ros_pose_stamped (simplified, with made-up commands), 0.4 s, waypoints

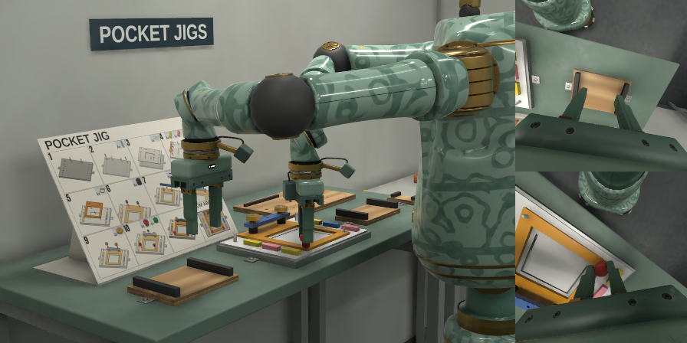R 365 21 49, 0 0 -100, -47 88 0, 23. L 487 264 126, 0 0 -100, 35 94 0, 50. Base. Camera -39 1518 479, 31 -93 -19, -95 -32 -2
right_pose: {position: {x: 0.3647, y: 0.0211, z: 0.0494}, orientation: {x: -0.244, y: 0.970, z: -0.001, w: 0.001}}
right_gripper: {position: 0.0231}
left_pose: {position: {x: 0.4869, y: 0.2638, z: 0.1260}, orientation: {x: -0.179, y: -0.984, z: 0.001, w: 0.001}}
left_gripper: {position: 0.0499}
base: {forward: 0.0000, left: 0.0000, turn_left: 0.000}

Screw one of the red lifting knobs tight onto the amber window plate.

right_pose: {position: {x: 0.3652, y: 0.0213, z: 0.0490}, orientation: {x: 0.234, y: 0.972, z: -0.002, w: 0.000}}
right_gripper: {position: 0.0001}
left_pose: {position: {x: 0.4868, y: 0.2639, z: 0.1260}, orientation: {x: -0.179, y: -0.984, z: 0.001, w: 0.001}}
